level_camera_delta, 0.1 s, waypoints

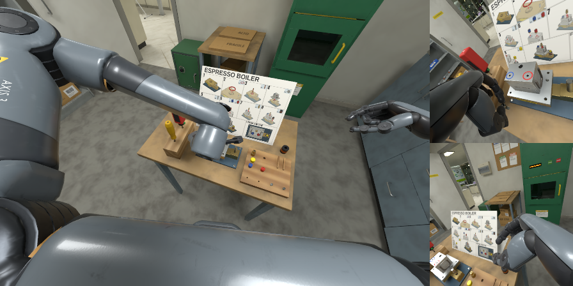R 398 307 274, -74 65 17, 22 0 98, 8, tips 17 29 123, 25 63 125, 6 44 75, -13 40 66. L -42 476 286, 1 100 -1, 43 -1 -90, 0, tips 17 -33 108, 24 -53 109, 6 -44 64, -14 -42 56. Base. Head 5 56. Camera 1436, 0 83 56, 100 0 0

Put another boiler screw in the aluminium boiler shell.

R500500501500500500499t499500500i500500500m500500500r500500500 L470531561500502501500t501493497i500505498m500500500r500500500 B500500500 E502497
